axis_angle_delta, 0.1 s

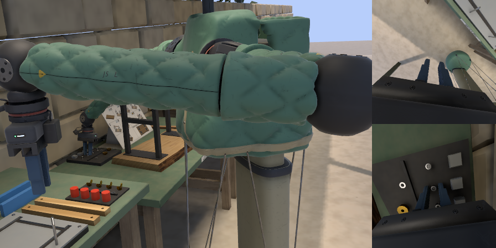R 472 -1002 754, 13 15 -98, 76 -65 0, 22. L 599 532 1222, 0 0 -100, -24 -97 0, 22. Base. Camera 530 1209 1491, -28 -92 -27, -95 31 -6

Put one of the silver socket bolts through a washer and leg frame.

right position: 0.0 0.0 0.0; gripper: 0.0
left position: 0.0 0.0 0.0
base: 0.0 0.0 0.0
